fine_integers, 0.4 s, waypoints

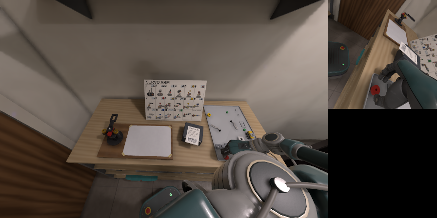R 107 -460 55, 0 0 -100, 66 75 0, 36, tips 15 21 124, 23 72 125, 6 72 126, -9 40 66, -21 39 60. Base. Head -29 50. Camera 116 -44 701, 56 -31 -77, -49 -87 0
10668,-45990,5457,-11044,-29357,-49,3624,1452,2103,12439,2343,7230,12545,648,7224,12569,-947,4020,6607,-2123,3917,5971,0,0,0,-5070,8714

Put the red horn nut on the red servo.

10966,-46304,2526,-11195,-29388,-16,3633,1466,2092,12441,2341,7236,12543,645,7231,12566,-947,4019,6612,-2105,3919,5981,0,-2,3,-5058,8721
